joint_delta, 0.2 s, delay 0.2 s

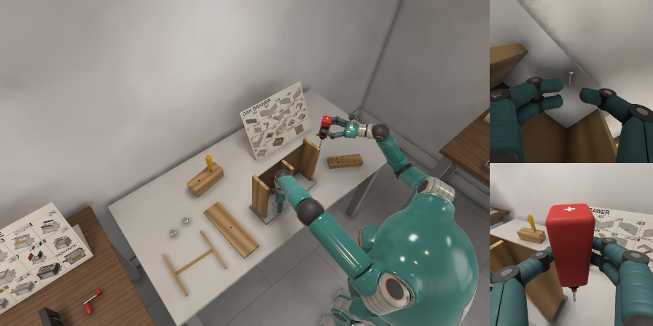R joints 32 45 22 128 -131 70 -80, 551 -328 336, 94 25 -25, 26 -97 1, 35, tips 0 -26 144, 12 26 147, -12 26 146. L joints 122 15 -133 57 -36 55 165, 567 -4 52, -1 0 -100, -54 84 1, 19, tips 0 18 129, 12 -17 130, -12 -17 130. Torso joints 451. Base. Camera 223 682 1403, 38 -47 -80, -79 -61 -2

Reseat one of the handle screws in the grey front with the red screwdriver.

R500500500500500500500485t500542476i500464485m500463483 L490495498496497490500499t500500500i500500500m500500500
